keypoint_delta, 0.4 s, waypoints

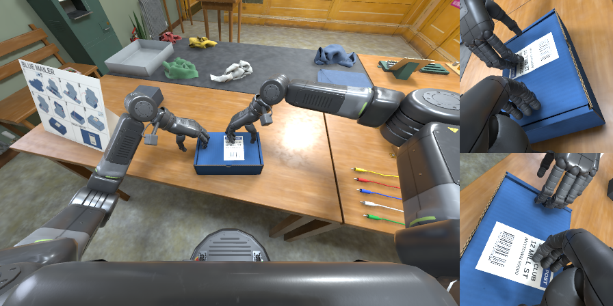R 48 452 375, 14 99 -8, -97 15 18, 58, tips 15 10 124, 21 83 125, 3 83 125, -12 84 122, -27 86 109. L -135 460 349, -1 100 1, -97 -1 -24, 57, tips 15 -10 125, 21 -82 125, 4 -82 124, -12 -84 122, -27 -86 109. Base. Head 0 53. Camera 549, 0 82 57, 100 0 0

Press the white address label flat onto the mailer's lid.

R496502464513496493494503499t500500500i500500500m501520502r500500500l500500500 L502509501489499496498503499t500499500i500497501m500496502r500500500 B500500500 E501499
